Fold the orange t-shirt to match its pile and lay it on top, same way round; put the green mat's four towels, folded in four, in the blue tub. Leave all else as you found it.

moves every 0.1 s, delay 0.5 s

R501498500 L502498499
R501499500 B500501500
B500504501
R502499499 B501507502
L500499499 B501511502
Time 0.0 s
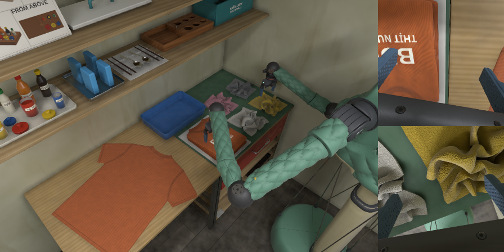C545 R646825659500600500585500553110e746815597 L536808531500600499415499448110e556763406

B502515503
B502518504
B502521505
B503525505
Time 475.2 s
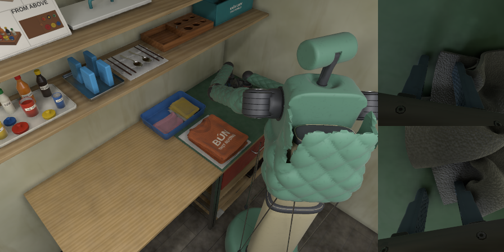C545 R613861688503600504556495583036e694787589 L580861720504600503580494560033e544776598

R501501498 L501501499
R501501499499500501494 L501501499500500500495
R502501499
R502502499499500500495 L501500499499500500495
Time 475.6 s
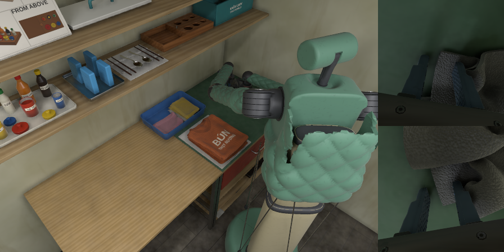C545 R614861688503600505556494583031e694786590 L580861720505600503580494560033e545775598

R502501500 L502501499
R502501501499500501493 L502501500500500501494
R503501501 L503501500
R504502502500500500496 L503501500500499500494
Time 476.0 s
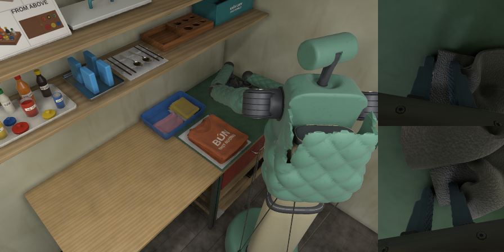C545 R614861689503600505556494583021e694786590 L581861720505600504580494560020e545775598

R504502502 L504501500
R504502502500500500495 L504502501500500500495
R505501502500500500495 L505501501500500500495
R506503503 L505502500
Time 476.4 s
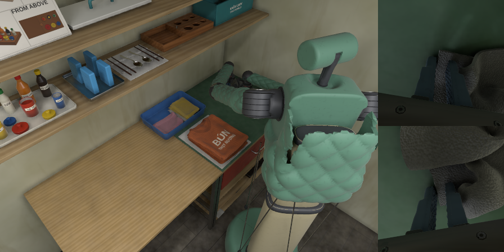C545 R614861689503600504556495583012e693786590 L581860721504600503580495560013e547775599

R506503503 L505502500501500500500
L504501500
R505503501501500500490
R505502500 L503501499
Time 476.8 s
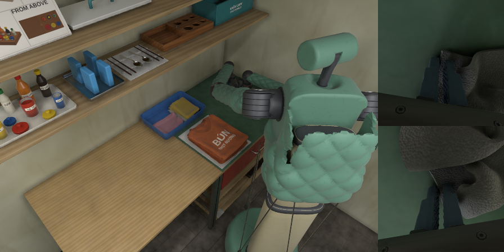C545 R614860690503600504555495583006e692785590 L582860721504600503579495561007e549774600

hold
hold
hold
hold
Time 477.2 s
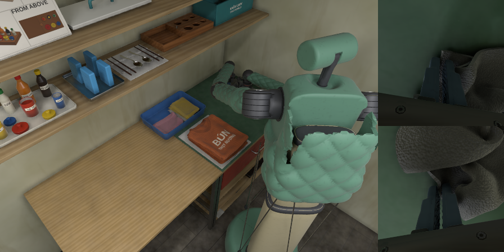C545 R614860690503600504555495583005e692785591 L582860722504600503579495561006e549774600

hold
R505504499 L503501499
R505502498500501498500 L502499499
R505499498500502498500 L502497498501499499500
R505495496500503499500 L501492498501498499490
R504489494500503499500 L499487497501498499500
R503482492500502499500 L498480496501498499500
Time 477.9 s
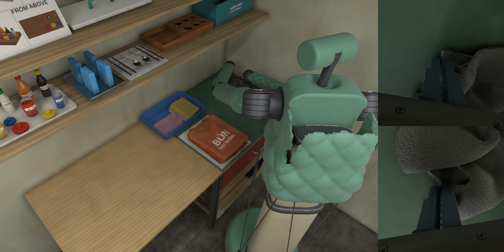C545 R614860691502600505555495583004e693785591 L583860722504600503579495561006e549774600

R501476492500502499500 L497476495501498499500
R501478493500502499500 L498477496500498499500
R501484494 L499484496
R502492497500501500500 L500491498
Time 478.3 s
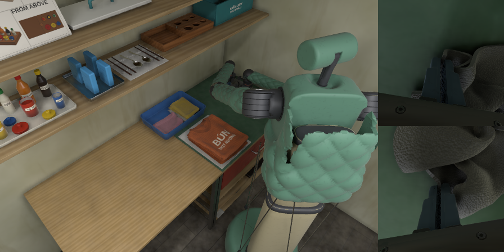C545 R616858690504600505558494581003e695785590 L583858722505600504578494562003e546774599

R502497499
hold
hold
hold
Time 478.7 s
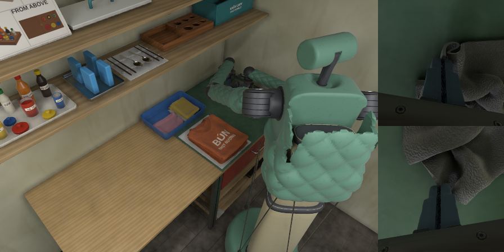C545 R616850688505600505560493580003e699785591 L582850721506600505577493564003e540774598

L500497498
hold
hold
hold
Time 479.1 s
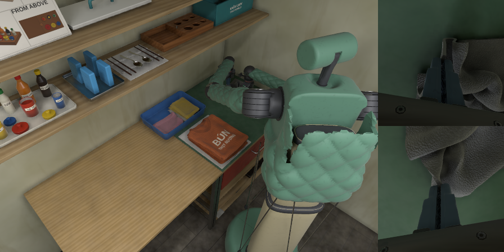C545 R616849688505600505560493580003e699785591 L582849721506600504577493564003e540773598

R502494497 L500493498501499499500
R503487495501499499500 L498487497502498499500
R506477492503499498500 L494477495502495498500
R508467489504500498500 L491468494502492497500
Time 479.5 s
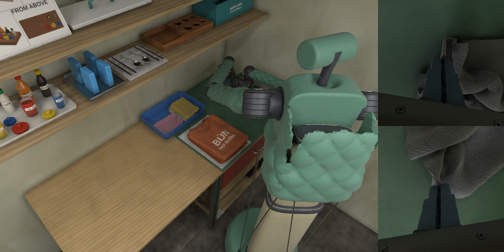C545 R616849688505600505560493580003e699785591 L581848721506600504577493564003e539773598

R511462487504500498500 L489462492503489496500
R511460486504500498500e516491505 L489461489504488496500
R513460486505499497500 L489460487505487496500
R514460486505497497500 L489461485505488496500
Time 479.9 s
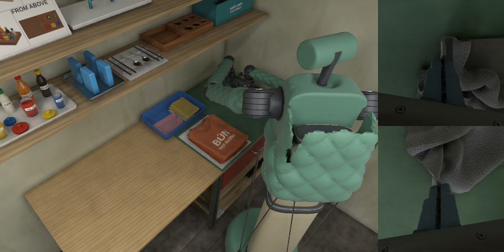C545 R617844686507600507559490580003e702785591 L580844720507600506574491566003e535774596

R514463486505495497500 L489462483505490496500
R516464487505493496500 L489464481505491497500e477497488
R516467487505492496500 L490466480505492497500
R514469488505492497500 L491469480505492497500
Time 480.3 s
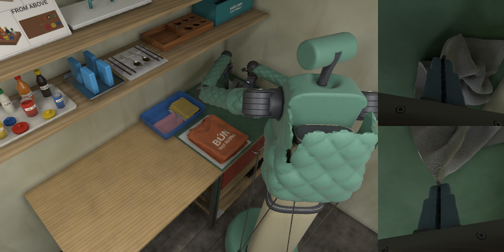C545 R621830681509599513559484579003e710784591 L576830717510599513563484576003e525774591

R511478491504494498500 L494478484504494497500
R507485494503496498500 L497485490502496498500
R504494497 L500493495
hold
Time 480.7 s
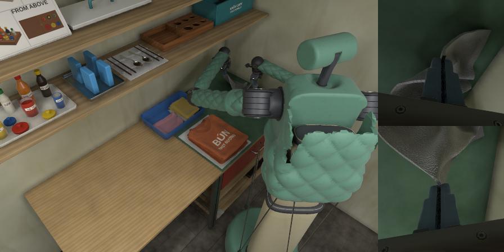C545 R627813675513596523549474583003e724779592 L570813708513596524549473583003e507773581

R501499499
L501498499501500500500
hold
hold
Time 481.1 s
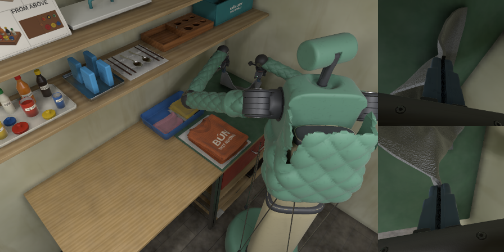C545 R630806672514595528543469585003e729777592 L568806704514595528543469585003e502773577

hold
hold
hold
L501499499
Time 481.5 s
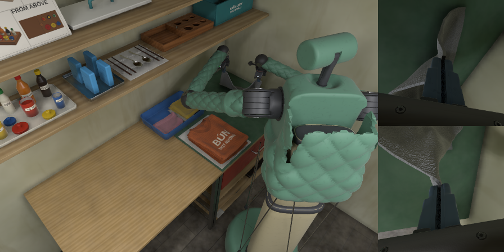C545 R630807673514595528543469585003e729777592 L568807704514595528543469585003e502773577

hold
hold
hold
hold
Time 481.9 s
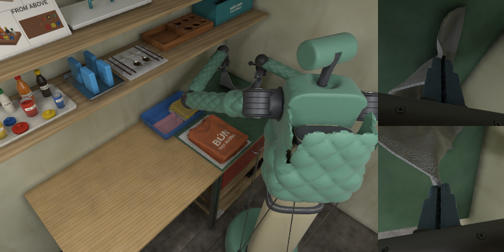C545 R630807672514595528543469585003e729777592 L568807704514595528543468585003e502773577

B495502499
B482506500
B468511500
B457515500
R499494493 B449518500
B449519499
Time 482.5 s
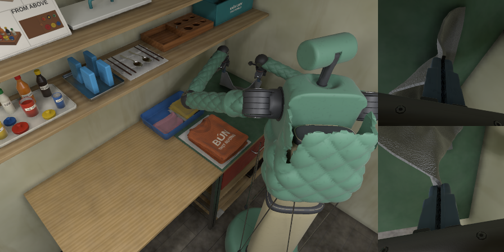C545 R630807672514595528543469585003e729777592 L568807704514595528543468585003e502773577

R502500500500499500500 B455516501
B467512501
B482506501
hold
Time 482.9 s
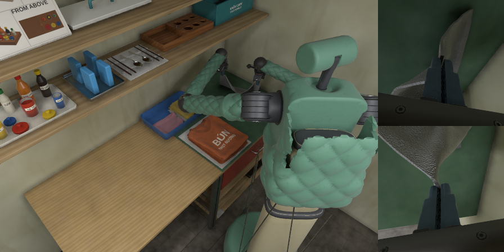C545 R624807658514595528543469585003e722777575 L562807689514595528542469585003e493773558

R503502504
hold
hold
hold
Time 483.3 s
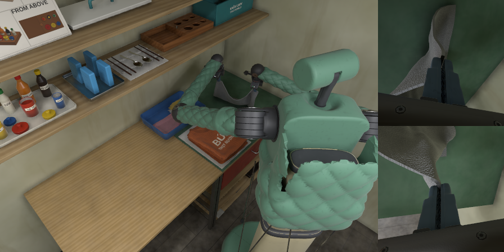C545 R617806639514595528543468585003e716777560 L555806671514595529543468585003e490773546

hold
hold
hold
hold
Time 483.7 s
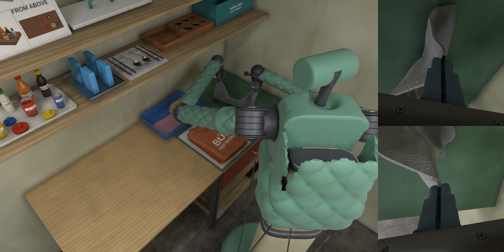C545 R618808642514595527543470585003e716777560 L556808674514595528543469585003e489773545

hold
hold
hold
L500497497
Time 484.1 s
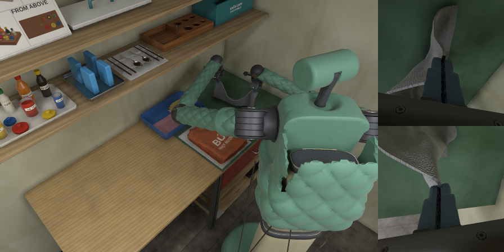C545 R617806640514595528542469585003e716777560 L554806671514595528542468585003e489773545

R501498498
R504498497 L502497497
R507497496501499500500 L504495495500499500500
R513493493502498499500 L506492490501498499500
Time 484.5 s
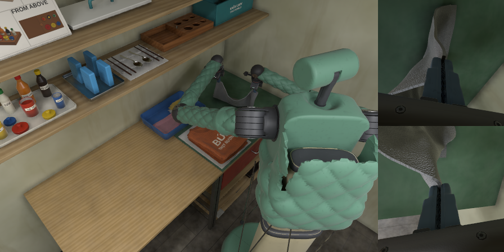C545 R618807641514595528543469585003e716777560 L555807673514595528543469585003e489773545

R519490489503497499500 L508489485503497499500
R525485485504495499500 L510485479504495498500
R529482483505494498500 L513482475505494498500
R531479482505494498500 L514480472505494498500
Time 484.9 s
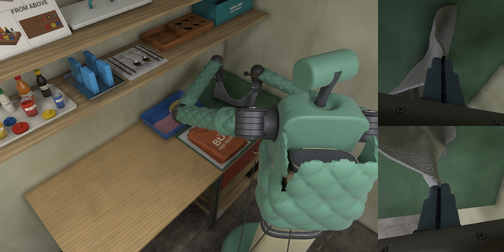C545 R618806640514595528542469585003e718777560 L555807672514595528542468585003e489773544

R532479483505494498500 L513478472505494498500
R532478483505494498500 L514477472505494498500
R531477484504494498500 L514476472504494498500
R530475484504494498500 L514475470504494498500
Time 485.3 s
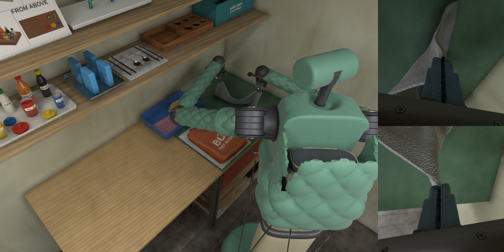C545 R625803636514594532538465586003e726777558 L558803666514594532538465586003e485774541

R530473483505494498500 L515473469504494499500
R529471483505494499500 L515470469505494499500
R529469483504494499500 L515469468504494499500
R527468484504494499500 L514469468504494499500
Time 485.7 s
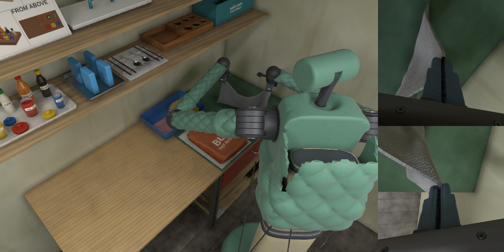C545 R640793628513590542528456585003e745772551 L564793653513590542528456585003e479776534

R525468485504494499500 L513469469504494499500
R521471487503495500500e523483491 L511471472503495500500
R517476489502496500500 L510476477502496500500
R512484492502497499500 L507483485501497500500
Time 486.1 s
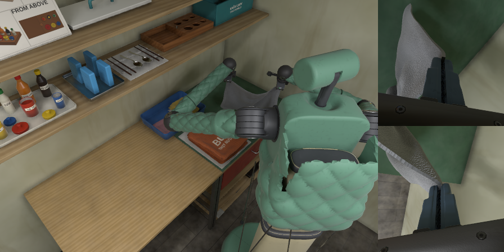C545 R651783622511587548520450584003e756768547 L569783642511587548520451584003e477776531

R507489495 L504488490501498500500
R503494497 L502494495
hold
R500498499
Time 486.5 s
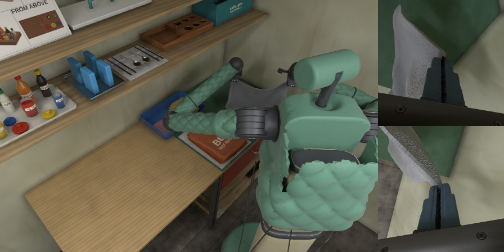C545 R661770615508584554513446583003e768761541 L574770628508584554513446583003e476775531

hold
hold
hold
L500498498
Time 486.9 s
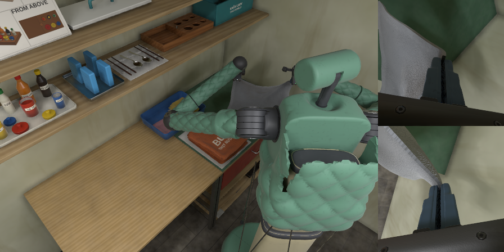C545 R664766613507583555510444582003e772758540 L576766624506583555510444583003e477775532

R499499498 L499498497
L499498498
hold
L500498499
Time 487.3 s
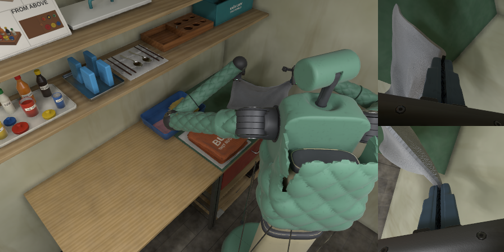C545 R664766613507583555510444582003e772758540 L576766624507583555510444583003e477775532

hold
hold
hold
hold
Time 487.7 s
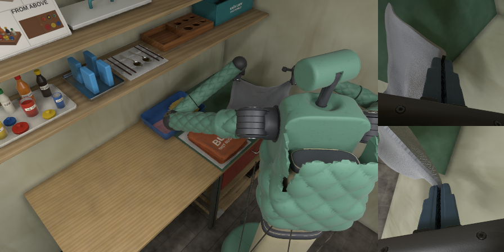C545 R664766613507583555510444582003e772758540 L575766624507583555510444583003e476774532

hold
hold
hold
hold
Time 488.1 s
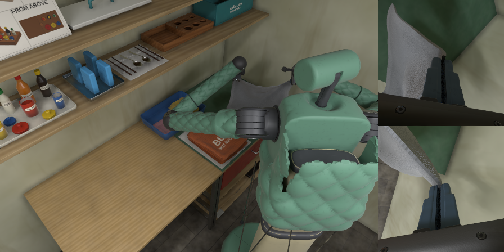C545 R664766613507583555510444582003e772758540 L575766624507583555510444583003e476774532

hold
hold
hold
hold
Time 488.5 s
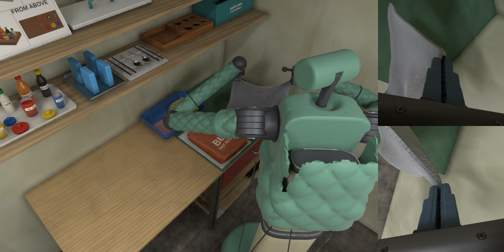C545 R664766613507583555510444582003e772758540 L575766624507583555510444583003e476774532

hold
R501498498
R503498498 L499499499
R504499498 L497499499
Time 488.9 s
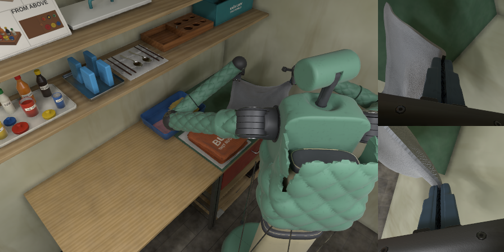C545 R664766613507583555510444582003e772758540 L575766624507583555510444583003e476774532

R505499498 L496498499
R505498498 L496498499
R505498498 L496498499
R505499499 L496498499
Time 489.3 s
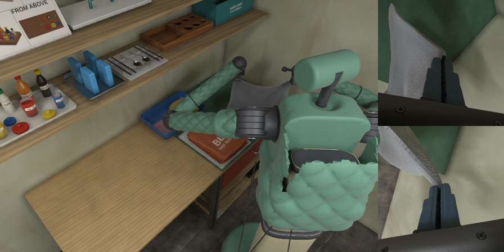C545 R664766613507583555510444582003e772758540 L575766624507583555510444583003e476774532

hold
hold
hold
hold
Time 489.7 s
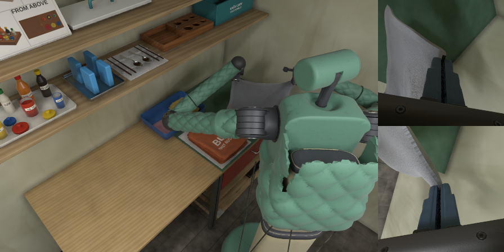C545 R666766613507583555510444582003e773758539 L574766624507583555510445583003e475774531

B500501503
R501498498 B499502509
B499503518
B499505529
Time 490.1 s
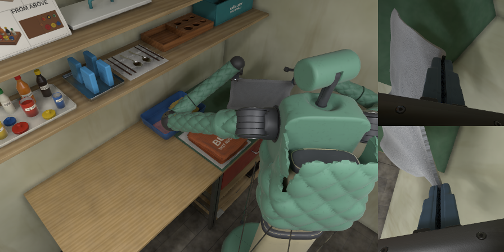C545 R667766613507583555510444582003e774757538 L572766624507583555510445583003e474774530

B498506539
B497508548
B497510555
B497511562
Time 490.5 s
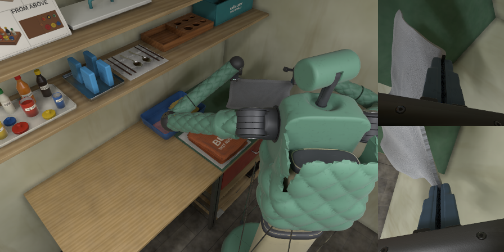C545 R663766613506583555509444583003e771757542 L569766623505583555509445583003e471774525

B497512571
B497512573
L500499499 B496513579
B496513580
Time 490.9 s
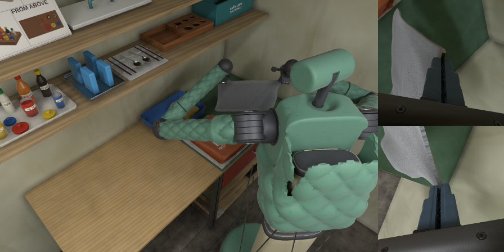C545 R642766616500583556500444583003e757757555 L547766615499583555500445583003e460774510

B496514583
B496514581
B496514579
B496514579
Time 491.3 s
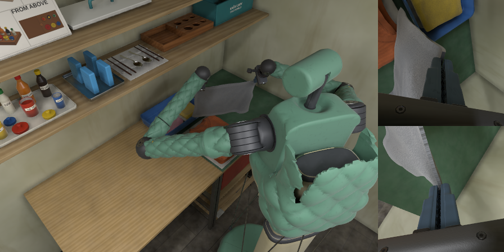C545 R600766614489583555483444581003e726757578 L507766595489583554483444581003e444774474

B496513574
B496511567
B497510561
B497509555
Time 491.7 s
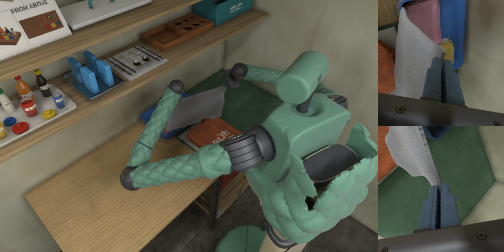C545 R552766602477583551464444575003e683757596 L466766560476583550464444575003e434774428

B498508545
B498506537
B499505528
B499503518
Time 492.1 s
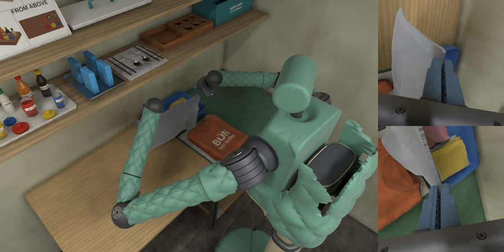C545 R507766577465583543447444564003e632757604 L434766516465583543447444564003e436774376

hold
hold
hold
hold
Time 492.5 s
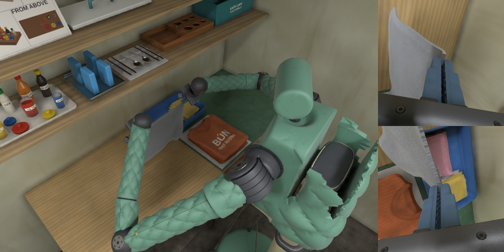C545 R489766562460583539440444557003e614757603 L423766493460583539440444558003e440774358

R501499499500499500500
hold
R501498499
R501498499
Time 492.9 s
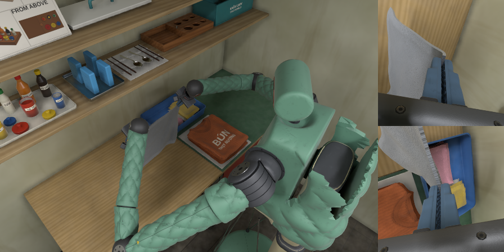C545 R484766557459583537438444555003e607757602 L421766486458583537438444556003e442774352

hold
hold
hold
hold
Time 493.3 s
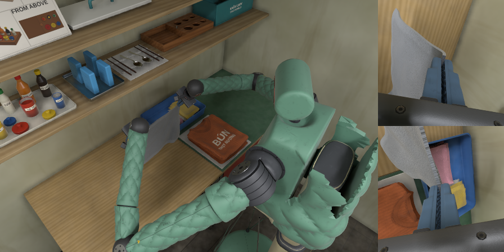C545 R484766557458583537438444555003e608757602 L421766486459583537438444556003e442774352

hold
hold
R500501497 L499500498
R498504495500501500500 L497503496
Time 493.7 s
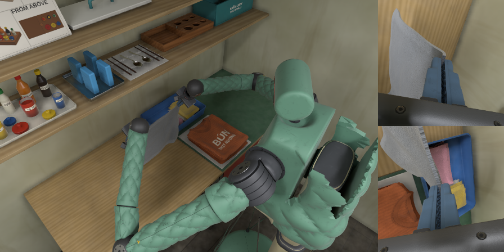C545 R484766557458583537438444555003e608757602 L421766486459583537438444556003e442774352

R496508491499501499500 L493508493499501499500
R493512486498502498500 L489513490499502498500
R491519481498502498500 L485519487498502497500
R491523479498502497500 L484523485497502497500
